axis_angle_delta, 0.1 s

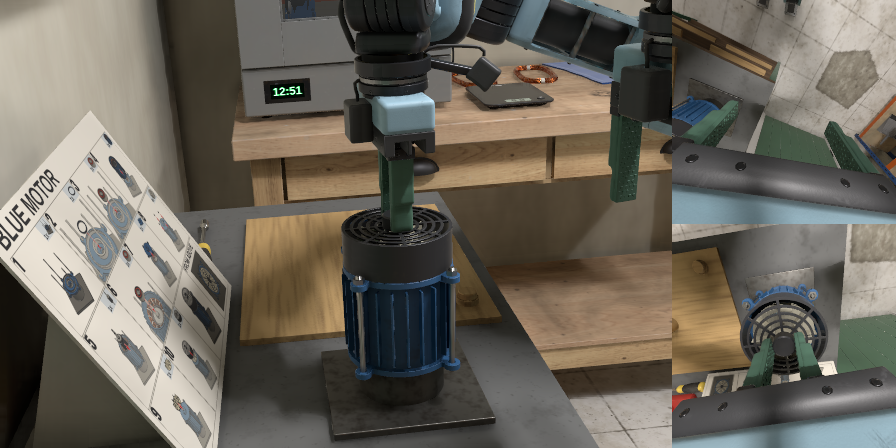R 582 -59 203, 0 0 -100, 12 99 0, 27. L 431 144 250, 0 0 -100, 0 100 0, 110. Base. Camera 837 624 479, -25 -90 -36, -95 29 -6

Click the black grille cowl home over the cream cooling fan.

right position: 0.0 0.0 0.3; rotation: -0.02 0.89 -0.45 0.1; gripper: 2.1
left position: -0.1 0.0 0.1
